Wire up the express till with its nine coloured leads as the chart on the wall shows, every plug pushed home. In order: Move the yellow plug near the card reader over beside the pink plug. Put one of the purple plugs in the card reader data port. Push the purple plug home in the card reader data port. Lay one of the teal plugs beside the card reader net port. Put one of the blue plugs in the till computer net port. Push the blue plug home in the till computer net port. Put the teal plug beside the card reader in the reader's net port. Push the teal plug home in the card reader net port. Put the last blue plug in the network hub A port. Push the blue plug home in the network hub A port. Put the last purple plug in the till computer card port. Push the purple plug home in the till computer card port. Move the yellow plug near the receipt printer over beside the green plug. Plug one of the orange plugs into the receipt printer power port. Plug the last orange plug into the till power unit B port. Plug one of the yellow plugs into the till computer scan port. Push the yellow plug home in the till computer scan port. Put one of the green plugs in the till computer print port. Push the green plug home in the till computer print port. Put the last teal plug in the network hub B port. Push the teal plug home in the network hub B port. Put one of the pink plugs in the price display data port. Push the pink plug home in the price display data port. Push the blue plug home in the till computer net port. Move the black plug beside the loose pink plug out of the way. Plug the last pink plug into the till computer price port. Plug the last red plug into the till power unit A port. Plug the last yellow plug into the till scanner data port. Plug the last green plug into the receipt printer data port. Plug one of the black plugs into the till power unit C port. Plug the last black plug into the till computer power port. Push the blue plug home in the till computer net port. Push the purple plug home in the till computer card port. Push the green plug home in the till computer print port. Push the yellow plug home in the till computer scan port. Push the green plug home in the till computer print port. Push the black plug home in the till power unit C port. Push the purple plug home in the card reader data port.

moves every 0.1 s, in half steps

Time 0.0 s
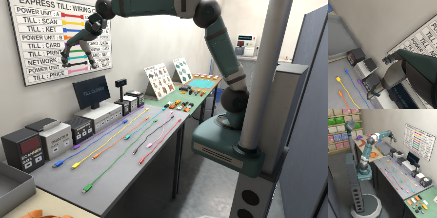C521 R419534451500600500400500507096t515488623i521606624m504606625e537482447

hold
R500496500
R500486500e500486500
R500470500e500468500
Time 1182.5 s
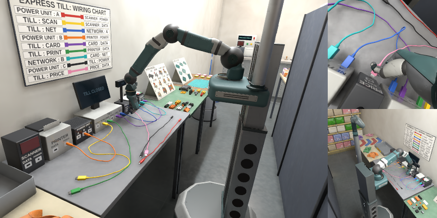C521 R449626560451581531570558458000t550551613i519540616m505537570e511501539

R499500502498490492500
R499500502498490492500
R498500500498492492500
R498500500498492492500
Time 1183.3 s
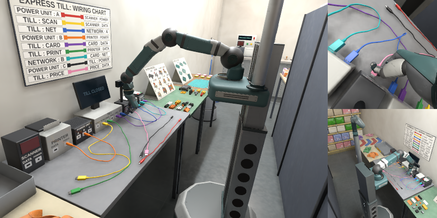C521 R448626561456587523579550464000t550551613i519540616m505537570e509506540

R496500501
hold
R498500500
hold
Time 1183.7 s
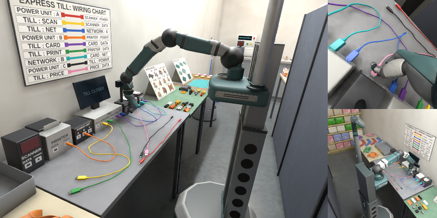C521 R447626561456587523579550464000t550551613i519540617m505537570e509506540

R498500500
R499500502
hold
R497500503
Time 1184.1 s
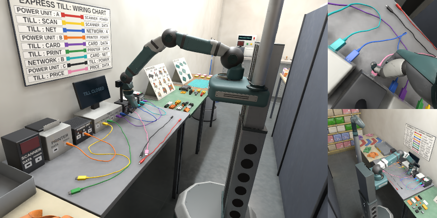C521 R447626561456587523579550464000t550551613i519541617m505537570e509507540

R496498501
hold
hold
R498502500
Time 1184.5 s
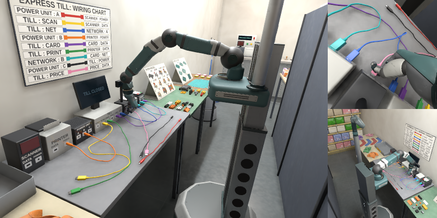C521 R447626561456587523579550464000t549552613i519541617m505537570e509507540

hold
hold
hold
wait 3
Rt491500503i500505502
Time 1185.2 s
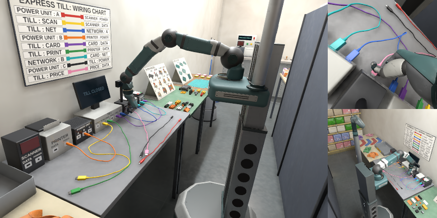C521 R447626561456587523579550464000t550552613i519541617m505537570e509507540

Rt491500502i500507502
Ri500507502
Ri501505501
Ri501500500
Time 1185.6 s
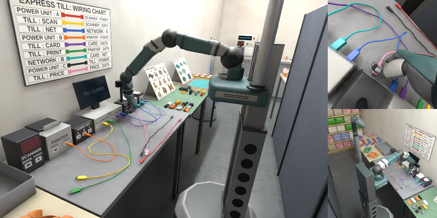C521 R447626561456587523579550464000t547553613i519550620m505537570e509507540

Ri501493497
hold
hold
hold
